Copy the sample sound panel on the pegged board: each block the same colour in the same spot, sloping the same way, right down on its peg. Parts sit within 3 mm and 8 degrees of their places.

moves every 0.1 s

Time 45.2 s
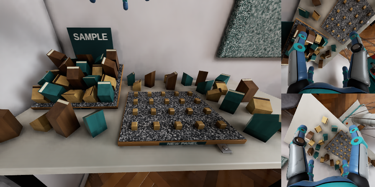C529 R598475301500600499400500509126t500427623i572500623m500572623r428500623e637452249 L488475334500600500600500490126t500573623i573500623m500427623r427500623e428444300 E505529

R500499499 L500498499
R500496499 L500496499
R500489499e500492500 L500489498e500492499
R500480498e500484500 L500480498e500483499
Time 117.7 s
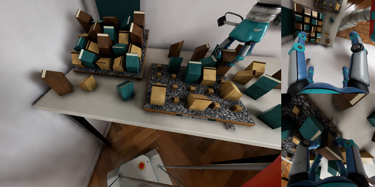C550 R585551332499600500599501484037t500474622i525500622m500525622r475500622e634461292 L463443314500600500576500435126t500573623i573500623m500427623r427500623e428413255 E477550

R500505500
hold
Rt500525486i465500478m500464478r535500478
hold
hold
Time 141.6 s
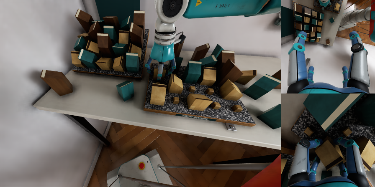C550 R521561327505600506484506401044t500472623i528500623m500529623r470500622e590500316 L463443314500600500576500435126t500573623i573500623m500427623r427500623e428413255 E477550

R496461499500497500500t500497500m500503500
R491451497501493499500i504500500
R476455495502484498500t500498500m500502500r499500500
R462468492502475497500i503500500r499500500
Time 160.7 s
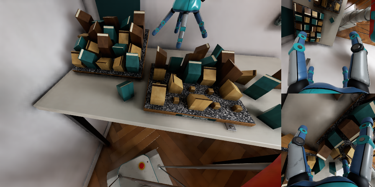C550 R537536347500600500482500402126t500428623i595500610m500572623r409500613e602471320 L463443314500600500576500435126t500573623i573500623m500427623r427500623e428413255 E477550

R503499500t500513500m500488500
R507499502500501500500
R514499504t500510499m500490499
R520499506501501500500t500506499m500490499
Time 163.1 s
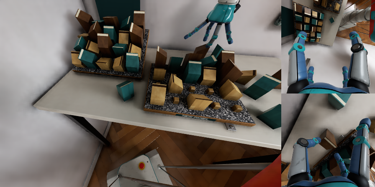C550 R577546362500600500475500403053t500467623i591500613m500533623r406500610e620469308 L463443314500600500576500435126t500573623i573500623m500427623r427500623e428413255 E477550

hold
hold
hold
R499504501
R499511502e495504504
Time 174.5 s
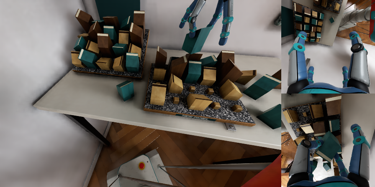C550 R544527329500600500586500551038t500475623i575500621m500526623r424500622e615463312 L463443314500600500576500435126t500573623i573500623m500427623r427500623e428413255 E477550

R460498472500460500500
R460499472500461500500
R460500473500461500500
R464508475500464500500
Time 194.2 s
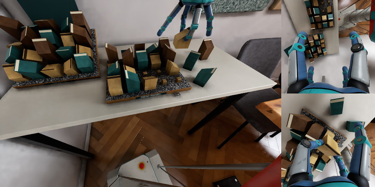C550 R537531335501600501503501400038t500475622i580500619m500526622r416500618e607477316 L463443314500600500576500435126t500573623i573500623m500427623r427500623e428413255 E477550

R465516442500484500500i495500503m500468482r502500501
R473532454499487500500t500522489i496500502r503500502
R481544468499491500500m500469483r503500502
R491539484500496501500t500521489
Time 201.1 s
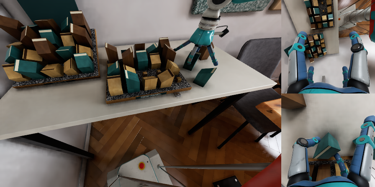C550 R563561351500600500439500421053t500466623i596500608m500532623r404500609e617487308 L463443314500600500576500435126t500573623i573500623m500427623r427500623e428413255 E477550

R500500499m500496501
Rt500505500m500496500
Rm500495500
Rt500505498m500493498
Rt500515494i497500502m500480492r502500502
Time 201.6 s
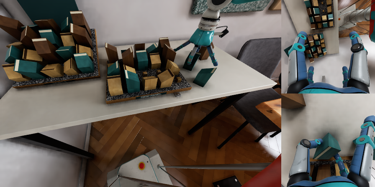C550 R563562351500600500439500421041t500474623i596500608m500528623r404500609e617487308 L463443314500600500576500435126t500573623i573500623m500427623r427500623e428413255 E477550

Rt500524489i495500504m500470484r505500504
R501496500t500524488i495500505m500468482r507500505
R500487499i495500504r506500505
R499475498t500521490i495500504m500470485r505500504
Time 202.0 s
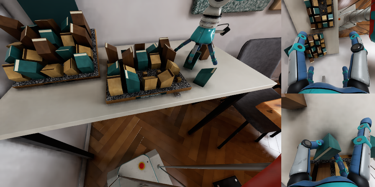C550 R562558351500600500439500421038t500476622i590500614m500527623r410500614e617486307 L463443314500600500576500435126t500573623i573500623m500427623r427500623e428413255 E477550

R496461493501495500500t500520490i493500505m500471485r506500504
R490452486500489500500t500519491m500472486
R482458473500480499500r504500503
R474470462500471499500t500518492m500473487r505500503
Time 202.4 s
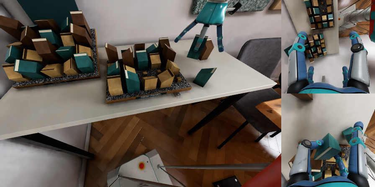C550 R557541343500600501458501409038t500476622i582500619m500527623r415500617e619478308 L463443314500600500576500435126t500573623i573500623m500427623r427500623e428413255 E477550

R469485455500465500500r505500503
R467494454499463500500r502500501
R469499458499466500500r502500501e485507510
R475502465500472499500e484507510
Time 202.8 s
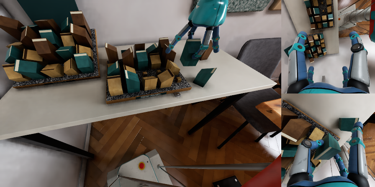C550 R543540324500600500508500400038t500476623i582500619m500527623r419500620e615480311 L463443314500600500576500435126t500573623i573500623m500427623r427500623e428413255 E477550

R483512477500482500500
R492521488500491500500t500517492i503500498m500474488r502500501
R498522495499496500500
R499518498
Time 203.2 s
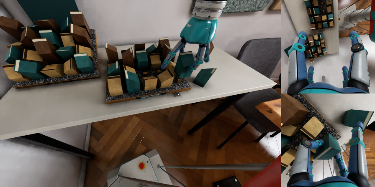C550 R540548320500600500521500402038t500476623i582500619m500527623r421500621e611485312 L463443314500600500576500435126t500573623i573500623m500427623r427500623e428413255 E477550

R500510499
R500503500
R501500500
hold
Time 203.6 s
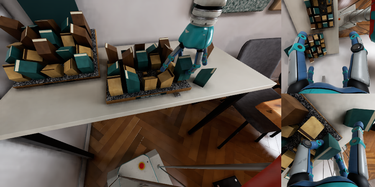C550 R540550320500600500521500402038t500476623i583500619m500527623r421500621e611487312 L463443314500600500576500435126t500573623i573500623m500427623r427500623e428413255 E477550

hold
hold
R499502500
R499505501
R499507501
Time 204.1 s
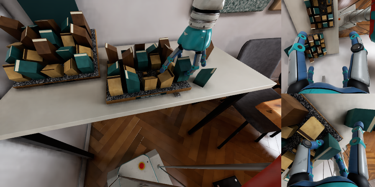C550 R540552320500600500521500402038t500476623i583500619m500527623r421500621e611488312 L463443314500600500576500435126t500573623i573500623m500427623r427500623e428413255 E477550

R500508500
R500509499
R501509499
R500508500501501500500
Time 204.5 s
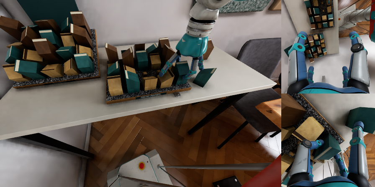C550 R540556320500600500521500402038t500476623i583500619m500527623r421500621e610490311 L463443314500600500576500435126t500573623i573500623m500427623r427500623e428413255 E477550

R500505500
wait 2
Rt500509496i501500499m500486495
Rt500501500i501500500m500499500
R500498500t500498500m500501500
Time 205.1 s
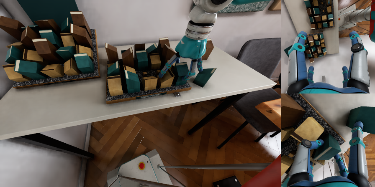C550 R540557320500600500520500402039t500475623i582500620m500528623r421500621e610491311 L463443314500600500576500435126t500573623i573500623m500427623r427500623e428413255 E477550

R500496500t500497500i501500499m500503500
R501486499t500496500m500503500
R502473499500499500500t500494500i504500497m500504500r495500497
R507462500500495500500i509500494r490500494
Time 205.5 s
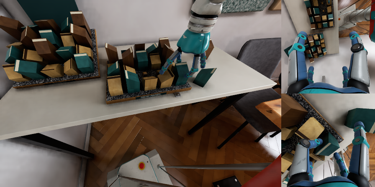C550 R540552320500600500521500402047t500471623i583500618m500531623r421500620e611488312 L463443314500600500576500435126t500573623i573500623m500427623r427500623e428413255 E477550

R516461500500489500500t500496500i511500492m500502500r487500491
R534474502500477500500i509500493
R549491504499467499500r492500494
R551506504499465499500i503500497r494500495
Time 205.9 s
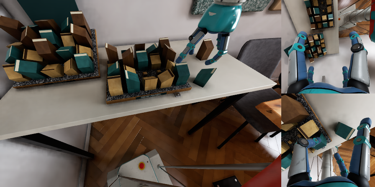C550 R553541322500600500550500413053t500467623i592500612m500533623r408500612e622475306 L463443314500600500576500435126t500573623i573500623m500427623r427500623e428413255 E477550

R543515504500470500500
R527521502500481500500i502500498
R512521501500491500500r497500497
R503514500i502500498r497500497
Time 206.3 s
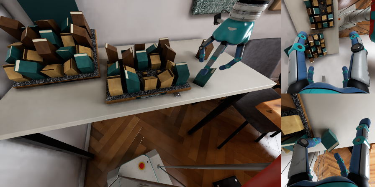C550 R565549323500600500574500432053t500467623i591500613m500533623r407500611e629472299 L463443314500600500576500435126t500573623i573500623m500427623r427500623e428413255 E477550

R501505500
Rr497500497
R500499499i504500497
hold
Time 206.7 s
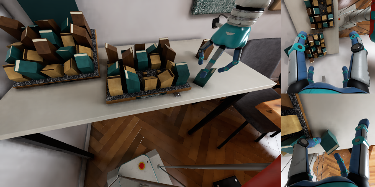C550 R566551323500600500574500432053t500467623i590500614m500533623r407500611e629472299 L463443314500600500576500435126t500573623i573500623m500427623r427500623e428413255 E477550

hold
R500508500i503500497
R500517500i503500497
R501522500i503500497
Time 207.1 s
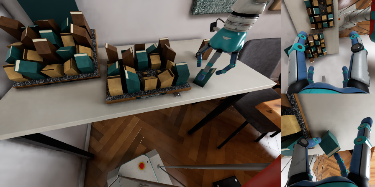C550 R566555323500600500574500432053t500467623i593500612m500533623r407500611e629475299 L463443314500600500576500435126t500573623i573500623m500427623r427500623e428413255 E477550

R501521500i502500498
R500513499
hold
Ri504500496
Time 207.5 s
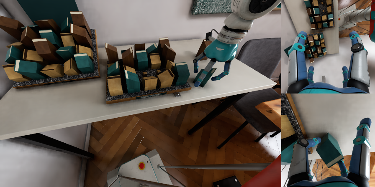C550 R566561323500600500574500432053t500467623i592500613m500533623r407500611e628479299 L463443314500600500576500435126t500573623i573500623m500427623r427500623e428413255 E477550

hold
Rt500504500m500496500r497500497
R500499500m500495500
Rt500505500
R500500500t500505500m500495500
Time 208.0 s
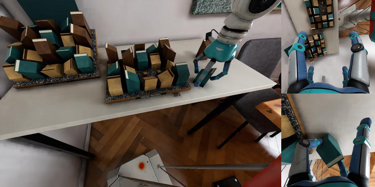C550 R566561323500600500574500432045t500471623i592500612m500529623r407500612e628479299 L463443314500600500576500435126t500573623i573500623m500427623r427500623e428413255 E477550

Rt500504500m500495500
Rt500506498i503500497m500489497r497500498
Rt500517492i501500499m500474488r499500499
Rt500526485i498500501m500463476r502500502
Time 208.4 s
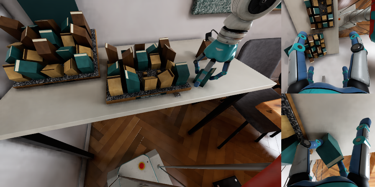C550 R566561323500600500574500432038t500474622i591500613m500526623r406500611e628479299 L463443314500600500576500435126t500573623i573500623m500427623r427500623e428413255 E477550

R501496499t500523487i496500503m500467480r505500504e500495501
R500484499t500523488i496500503m500467481r505500504
R499470499t500522489i498500502r505500504
R497454499500501500500t500523489i499500501r506500504
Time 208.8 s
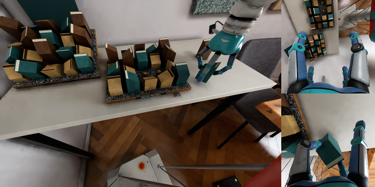C550 R565553323500600500574500432037t500475622i585500617m500526622r411500615e629475299 L463443314500600500576500435126t500573623i573500623m500427623r427500623e428413255 E477550

R492444500500503500500
R475445504500510500500
R457456507500517500500r504500502
R442474511500523500500t500522489m500468482r504500502
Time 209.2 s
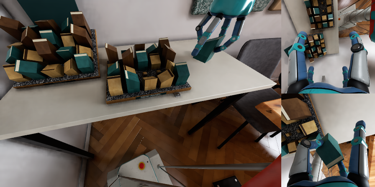C550 R552533326500600500560500420038t500475622i585500617m500526622r417500618e624470305 L463443314500600500576500435126t500573623i573500623m500427623r427500623e428413255 E477550

R434491513500527500500e444526541
R433502513500527501500i499500500m500469483r504500502e438524536
R439509511500525501500t500521490r504500502
R457525507500518500500
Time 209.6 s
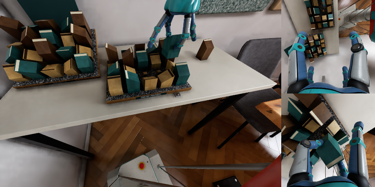C550 R525535331500600500527500404038t500475622i582500619m500526622r421500620e600480320 L463443314500600500576500435126t500573623i573500623m500427623r427500623e428413255 E477550

R476538504501510500500r504500502
R491536502501504501500
R499525500
R501513499
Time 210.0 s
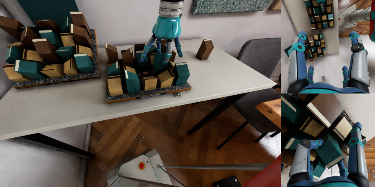C550 R521549332500600500521500402038t500475622i580500620m500526622r424500622e592489320 L463443314500600500576500435126t500573623i573500623m500427623r427500623e428413255 E477550

R501505499500500500500
R500500499
R500499499
hold
hold
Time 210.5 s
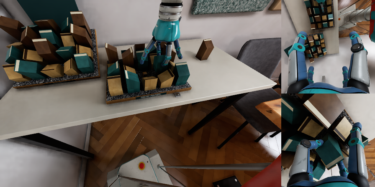C550 R521550332500600500521500402038t500475622i580500620m500526622r424500622e592490320 L463443314500600500576500435126t500573623i573500623m500427623r427500623e428413255 E477550

R500502500
R500506500
R500508499500501500500
R500508499
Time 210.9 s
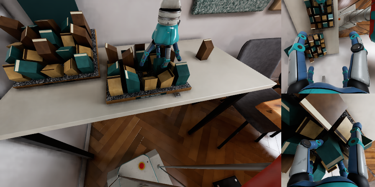C550 R521553332500600500520500402038t500475622i580500620m500526622r424500622e592491319 L463443314500600500576500435126t500573623i573500623m500427623r427500623e428413255 E477550

R500508499
R501509499
R501508499
R500505500
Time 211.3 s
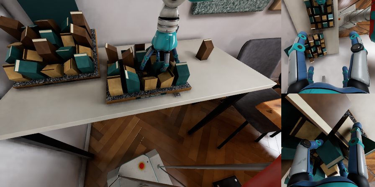C550 R521557332500600500520500402038t500475622i580500620m500526622r424500622e592493319 L463443314500600500576500435126t500573623i573500623m500427623r427500623e428413255 E477550

R500501500
hold
hold
Rt500516493i504500498m500476489
R500499499t500506498i501500499m500491497
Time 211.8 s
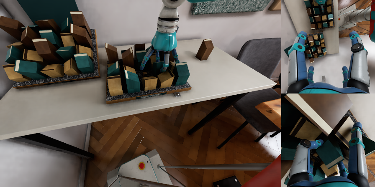C550 R521557332500600500520500402038t500475622i581500620m500526622r424500622e592493319 L463443314500600500576500435126t500573623i573500623m500427623r427500623e428413255 E477550

R500498499t500499500i499500500m500501500
R500496499t500498500i499500501m500502500
R500488499t500497500i497500502m500503500
R501476500t500496500i499500501m500503500
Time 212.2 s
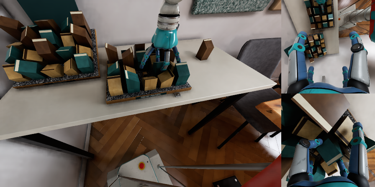C550 R521554332500600500520500402044t500472622i580500621m500529623r424500622e592492319 L463443314500600500576500435126t500573623i573500623m500427623r427500623e428413255 E477550

R505461502i502500499m500503500r496500498
R511452505500499500500t500497500i508500495m500503500r491500495
R525459514i506500496r488500493
R539473522500499500500t500498500i509500494m500502500r487500492
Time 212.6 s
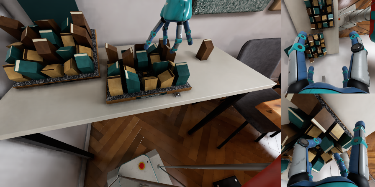C550 R529538337500600500521500402050t500468623i585500618m500532623r416500617e598483320 L463443314500600500576500435126t500573623i573500623m500427623r427500623e428413255 E477550

R550487529500498500500r489500492
R554495533i509500493r491500493
R557499535500498500500i508500494r494500495
R556499534i505500496
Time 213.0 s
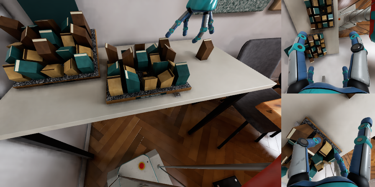C550 R552536351500600500524500403053t500467623i594500611m500533623r406500610e612476314 L463443314500600500576500435126t500573623i573500623m500427623r427500623e428413255 E477550

R557499534500498500500i503500497r497500498
R557498534t500500501
R556498534500498499500i502500498
R554501533500498499500
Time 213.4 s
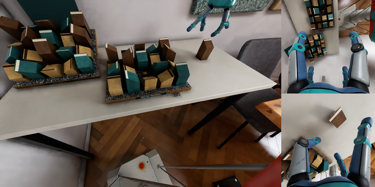C550 R576536366500600500526500403053t500467623i593500611m500533623r403500608e619472309 L463443314500600500576500435126t500573623i573500623m500427623r427500623e428413255 E477550

R546509528i502500498
R535517521501499500500
R520521511i502500498
R508518504i502500498
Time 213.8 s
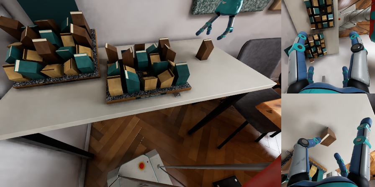C550 R589544374500600500527500404053t500467623i593500612m500533623r403500608e619475309 L463443314500600500576500435126t500573623i573500623m500427623r427500623e428413255 E477550

R501511501
R500504500i502500498
Ri504500496
hold
hold
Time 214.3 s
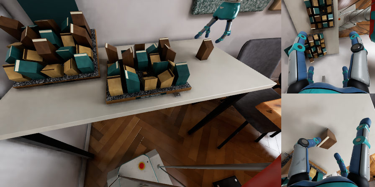C550 R589546374500600500527500404053t500467623i592500612m500533623r403500608e618477309 L463443314500600500576500435126t500573623i573500623m500427623r427500623e428413255 E477550

R499509499
R499519500
R499524500
R500523500
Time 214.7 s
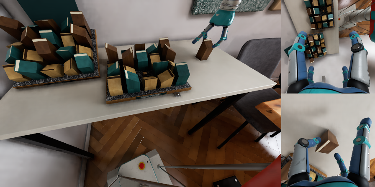C550 R589553374500600500527500404053t500467623i592500612m500533623r403500608e616480310 L463443314500600500576500435126t500573623i573500623m500427623r427500623e428413255 E477550

R500514499500499500500
R500504499
hold
hold
